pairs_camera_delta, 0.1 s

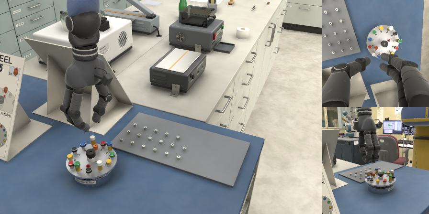R -193 32 896, -6 87 49, -66 33 -67, 24, tips 0 -24 177, 15 23 178, -15 22 178. Base. Camera 659, 0 -84 -55

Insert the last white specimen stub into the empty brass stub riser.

position x=+1 y=-10 z=-26 rotation rx=+1.9 ry=+0.8 rz=-1.3 grip=+44 thumb thumb_x=+0 thumb_y=-25 thumb_z=+0 index index_x=+0 index_y=+25 index_z=+0 middle middle_x=+0 middle_y=+25 middle_z=+0 | base forward=+0 left=+0 turn_left=+0.0
